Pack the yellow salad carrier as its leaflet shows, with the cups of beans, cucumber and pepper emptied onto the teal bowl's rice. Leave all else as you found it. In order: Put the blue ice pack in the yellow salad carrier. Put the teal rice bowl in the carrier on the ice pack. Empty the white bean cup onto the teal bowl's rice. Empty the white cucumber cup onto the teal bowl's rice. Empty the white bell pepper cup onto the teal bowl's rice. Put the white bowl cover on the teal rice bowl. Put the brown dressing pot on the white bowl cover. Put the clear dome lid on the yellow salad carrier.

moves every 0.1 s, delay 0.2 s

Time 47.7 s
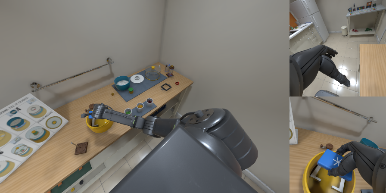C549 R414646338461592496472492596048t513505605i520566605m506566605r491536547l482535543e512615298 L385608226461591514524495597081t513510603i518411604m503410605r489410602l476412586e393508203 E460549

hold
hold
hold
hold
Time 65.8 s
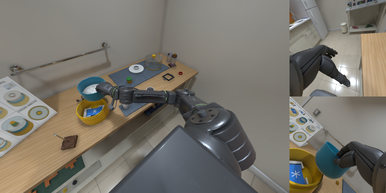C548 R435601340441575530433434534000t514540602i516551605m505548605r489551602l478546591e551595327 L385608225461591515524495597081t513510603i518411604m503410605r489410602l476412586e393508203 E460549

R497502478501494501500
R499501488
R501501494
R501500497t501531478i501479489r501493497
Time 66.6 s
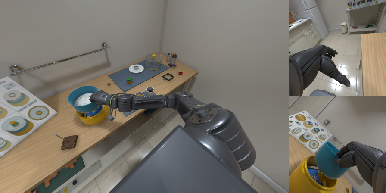C548 R433603329438575523430434526000t514540602i516551604m505548605r489551602l478546591e550597326 L385608225461591515524495597081t513510603i518411604m503410605r489410602l476412586e393508203 E460549

hold
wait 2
R500499499
hold
Rt500531479m500485491
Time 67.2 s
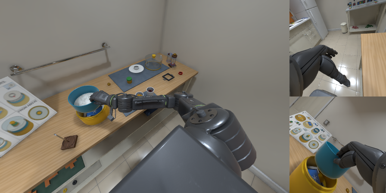C548 R433603329437574524430433526000t514540602i516551604m505548605r489551602l478546591e550597326 L385608225461591515524495597081t513510603i518411604m503410605r489410602l476412586e393508203 E460549

hold
hold
R501498499501500499500m503488493
R501498498501500497500
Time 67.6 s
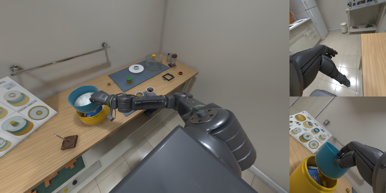C548 R433603329437574524430433526000t512539603i516551604m500547605r489551602l478546591e550597325 L385608225461591515524495597081t513510603i518411604m503410605r489410602l476412586e393508203 E460549

R500500497501500495500
R499504496501500494500t502531479l499501500
R499508497
R500512498e498501499
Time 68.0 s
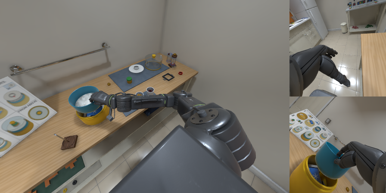C548 R432604328442578524426437526000t512539602i516551604m500547605r489551602l478546590e548596327 L385608226461591515524495597081t513510603i518411604m503410605r489410602l476412586e393508203 E460549

R501517499
R502520499m504487492l499501501
R502523499501500501500
R502523499
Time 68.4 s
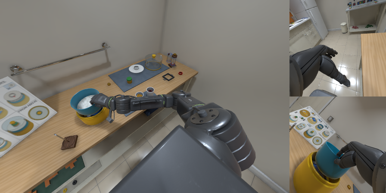C548 R432610328444579524425439526000t512539602i516551604m500547605r489551602l477546590e548597326 L385608225461591515524495597081t513510603i518411604m503410605r489410602l476412586e393508203 E460549

R501521499
R501518499500500500500t501524485i501483492m503489493r501495498l499500500
R501512499t500509496i501494498m501496498r500498499
R501507499t500499500i500501500m500501500r500501500l500501500
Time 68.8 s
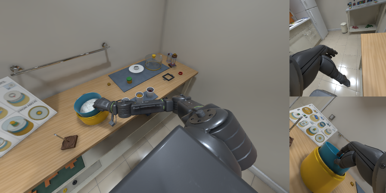C548 R432619328444579524425439526000t512539603i516551604m501547605r489551602l477546591e549601323 L385608226461591515524495597081t513510603i518411604m503410605r489410602l476412586e393508203 E460549

R501502499t500499500i500501500m500501500l500502500
Rt500498500i500501500m500502500r500502500l500503500
R501498499t500497500i500501499m499502499r500502500l500503500
R501497500t499495500i500503499m499503499r500504500l500504501
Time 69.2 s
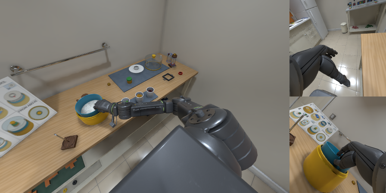C548 R432620328444579524425439526001t513538602i516555605m501550605r489553602l477546590e549602322 L385608226461591515524495597081t513510603i518411604m503410605r489410602l476412586e393508203 E460549

R501496500t499495500m499503499l500506501
Rt500497500r501500500l500506501
Rt500494501i500500501m501501501r501497500l500504500
R501499499t500494502i501499501
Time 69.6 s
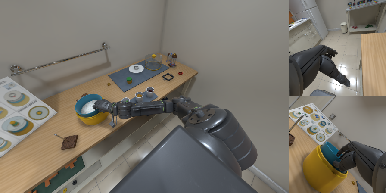C548 R432619328444579524425439526009t512533602i516557604m500553604r488557602l477552591e549602322 L385608226461591515524495597081t513510603i518411604m503410605r489410602l476412586e393508203 E460549

Rt500494502i502498501m502500501l500502500
Ri502497500
R501496499i501497500m502500500
R503492499t500496500i500501500m501503500r500503500l500504500
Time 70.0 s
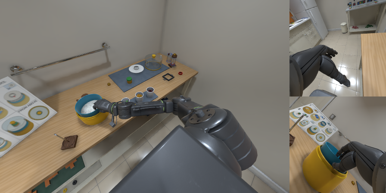C548 R432619328444579524425439526015t512527604i517556605m502553605r489554602l476555591e549602322 L385608226461591515524495597081t513510603i518411604m503410605r489410602l476412586e393508203 E460549

R506485500499501501500t500490500i500507500m501509500r500509500l500509500
R512481502498503502500t500486500i500515500m500514500r500513500l500514501
R520480507495507505500t501483500i500517500m500517500r500515500l500516500
R530483512493510508500t501482500i500516500m500517500r500517500l501513499
